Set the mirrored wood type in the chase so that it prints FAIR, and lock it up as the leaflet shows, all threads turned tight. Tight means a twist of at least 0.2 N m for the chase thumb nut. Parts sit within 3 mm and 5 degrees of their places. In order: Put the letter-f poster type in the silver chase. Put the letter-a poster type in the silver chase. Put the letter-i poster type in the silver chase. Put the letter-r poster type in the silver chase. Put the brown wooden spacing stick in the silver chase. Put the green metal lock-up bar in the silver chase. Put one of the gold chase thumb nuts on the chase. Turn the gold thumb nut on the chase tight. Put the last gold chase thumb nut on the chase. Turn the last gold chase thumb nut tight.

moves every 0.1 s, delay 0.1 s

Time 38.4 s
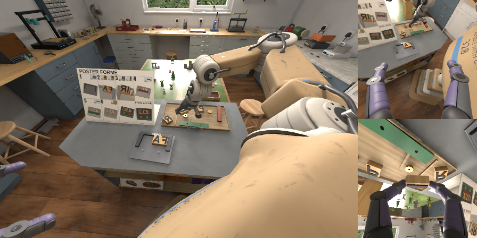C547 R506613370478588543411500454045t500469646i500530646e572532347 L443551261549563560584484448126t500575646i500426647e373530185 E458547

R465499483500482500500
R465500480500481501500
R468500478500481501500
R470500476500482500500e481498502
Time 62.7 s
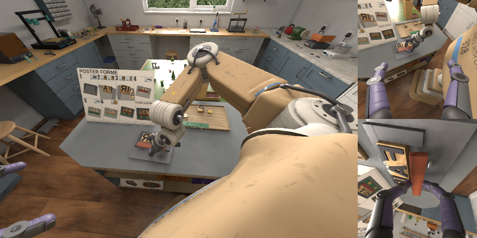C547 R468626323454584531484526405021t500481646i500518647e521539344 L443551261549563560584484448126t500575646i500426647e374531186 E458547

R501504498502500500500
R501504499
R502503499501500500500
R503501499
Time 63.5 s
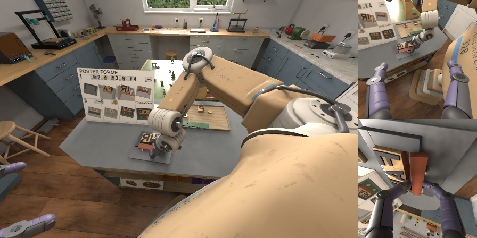C547 R469629323455583533484529406021t500481646i500518647e518542342 L443551261549563560584484448126t500575646i500426647e374531186 E458547

R500503499500501498500
R500502500
hold
Rt500508498i500490496
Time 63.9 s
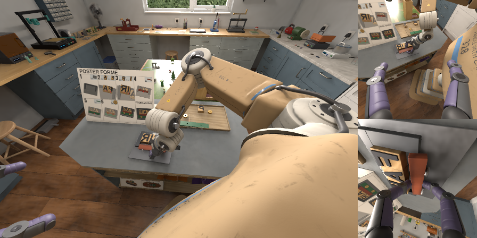C547 R469630323458584533484529406021t500481646i500518647e517542342 L443551261549563560584484448126t500575646i500426647e374531186 E458547

Rt500509497i500488495
R501500499
R501500498501500500500t500504499i500494499
R501499498503500499500t500499500i500501501
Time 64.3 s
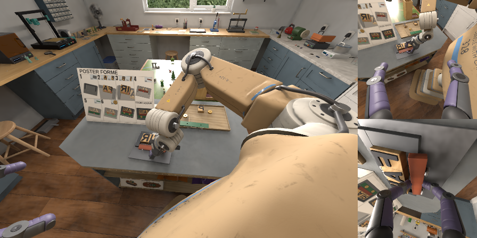C547 R469630323458584533484529406020t500481646i500517646e517542342 L443551261549563560584484448126t500575646i500426647e374531186 E458547

R501498497505500499500t500497500i500503501e480496487
R501497497507500499500t500496500i500505500
R501496497507500499500t500494500i500508500e473492479
R501495498508500499500e471491476
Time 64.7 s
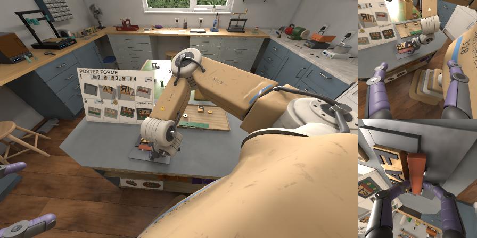C547 R469630322459582539485536408028t500476647i500521647e510541337 L443551261549563560584484448126t500575646i500426647e374531186 E458547

R501496502506500499500t500498500e482491483
R500497506503500500500e497493496
R502499508e504493504
R503499509e506492506
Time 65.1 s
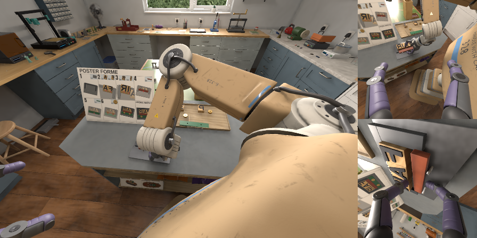C546 R469628324459580544485542411037t500473647i500526647e502537331 L443550261549563560584484448126t500575646i500426647e374531186 E458547

R503499508
R502498506
R502498505
R502499504
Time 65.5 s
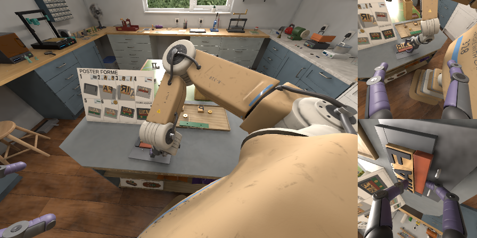C547 R469629327459580544485542411037t500473647i500526647e505535333 L443551261549563560584484448126t500575646i500426647e374531186 E458547

hold
hold
R501497497t500498499i500501499
R501494494t500490499i500511499
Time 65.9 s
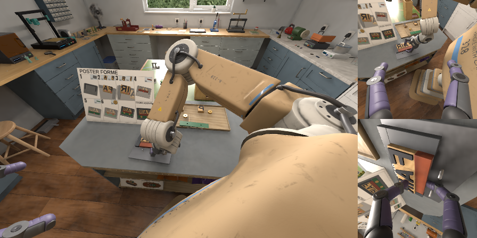C547 R469629328459580544485542411038t500473647i500527647e506535334 L443551261549563560584484448126t500575646i500426647e374531186 E458547

R501484495
R501475498500501499500t500493500i500508500e498473494
R502472502498506497500i500502500e499463491
R502473505496511494500e504463493
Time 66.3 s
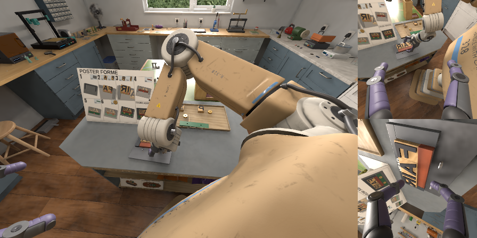C547 R469622327461580545484542411057t500463646i500537646e504529332 L443551261549563560584484448126t500575646i500426647e374531186 E458547

R504476510495515493500
R507480516494516492500
R510485521493517492500
R511490523492517493500
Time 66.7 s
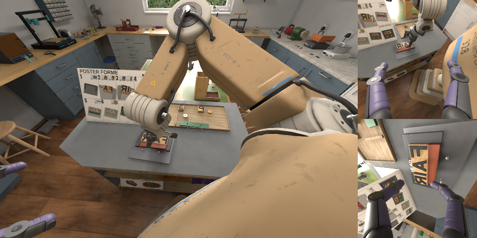C546 R471613332479587545469537412057t500463646i500537646e508517331 L443551261549563560584484448126t500575646i500426647e374531186 E458547

R511494524492517494500
R511496524492516494500
R512497525492516494500
R512499525492517495500
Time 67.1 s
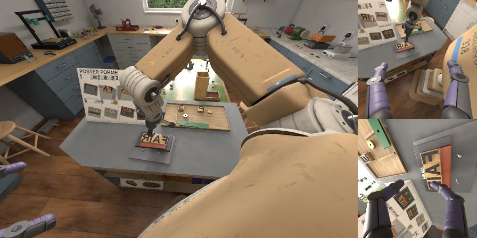C547 R476611342497593536451531418057t500463646i500537646e516515336 L443551261549563560584484448126t500575646i500426647e374531186 E458547

R514500524492516496500
R515500523491516496500
R518500522491517497500
R519500520491516497500
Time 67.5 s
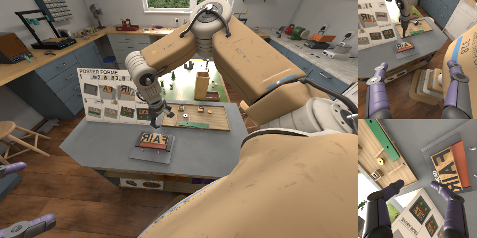C547 R482611352510597523434524428057t500463646i500537646e521517339 L443551261549563560584484448126t500575646i500426647e374531185 E458547

R521500518490516498500
R523501516491516499500
R525501513491516499500
R526501511490517499500
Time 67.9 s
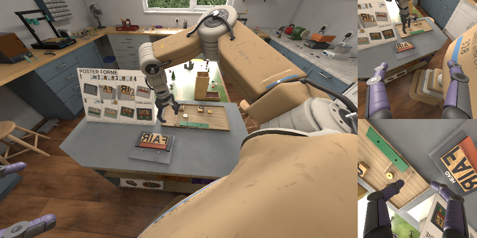C547 R491612359516599506419517443057t500463646i500537646e526520343 L443551261549563560584484448126t500575646i500426647e374531185 E458547

R526501508490516500500
R527502506491516501500e516505506
R528502505491516501500
R528502503490517502500
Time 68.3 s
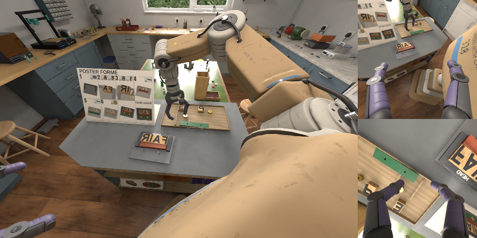C547 R502613362515598487408509463057t500463646i500537646e534522346 L443551261549563560584484448126t500575646i500426647e374531185 E458547

R528502502490516503500
R529503502491517503500
R528505501491516503500
R526506501491515504500
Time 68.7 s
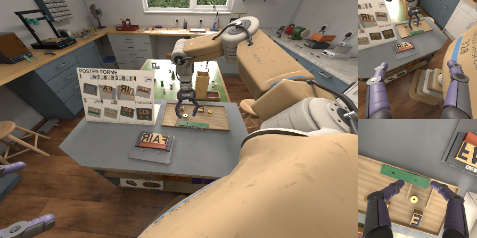C547 R513614363505596471401501486057t500463646i500537646e545526348 L443551261549563560584484448126t500575646i500426647e373531185 E458547

R523507501493514504500
R519508500494512504500
R513508500495509503500
R508508499496507502500
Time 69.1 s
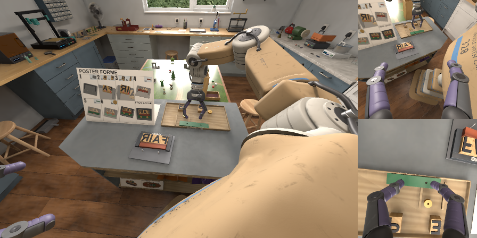C547 R522618363493592461400495505057t500463646i500537646e555530349 L443551261549563560584484448126t500575646i500426647e373531185 E458547

R503504499499504501500
hold
hold
hold
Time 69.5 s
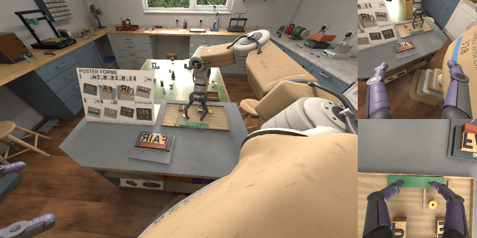C547 R523620363490591460401493510057t500463646i500537646e558533349 L443551261549563560584484448126t500575646i500426647e373531185 E458547

hold
R499498498
R498498497
hold
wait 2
